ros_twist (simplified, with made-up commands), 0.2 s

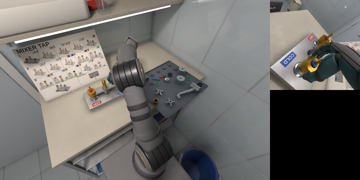R 476 -81 83, 0 0 -100, 3 100 0, 47, tips 13 9 104, 20 69 105, 5 69 105. Base. Head -34 50. Camera 3 115 591, 53 -36 -76, -56 -83 0

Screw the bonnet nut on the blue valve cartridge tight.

twist: {linear: {x: 0.000, y: 0.000, z: 0.000}, angular: {x: 0.00, y: 0.00, z: 0.00}}
gripper: {position: 0.038}
thumb: {thumb_x: 0.000, thumb_y: 0.015, thumb_z: 0.000}
index: {index_x: 0.000, index_y: -0.015, index_z: 0.000}
middle: {middle_x: 0.000, middle_y: -0.015, middle_z: 0.000}
cmd_vel: {linear: {x: 0.000, y: 0.000}, angular: {z: 0.00}}
head: {pan: 0.00, tilt: 0.00}
